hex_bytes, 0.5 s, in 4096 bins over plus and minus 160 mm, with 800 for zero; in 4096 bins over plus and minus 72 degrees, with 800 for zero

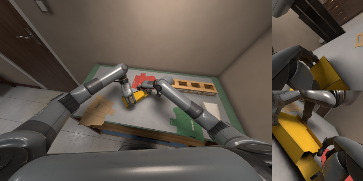R 62 604 427, -15 99 8, -87 -17 47, 28, tips 17 15 108, 27 77 109, 6 44 75, -13 40 66. L -50 587 333, 21 97 -14, -32 20 92, 83, tips 17 9 123, 28 -94 126, 6 -87 125, -16 -84 121. Base. Camera 631, 0 81 59, 100 0 0

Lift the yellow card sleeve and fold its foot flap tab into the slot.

8C48C971B7FF8017FAB607FD80D80080080080080080080080080080080080080080080080049D800800800800800800800800800800810800800800800
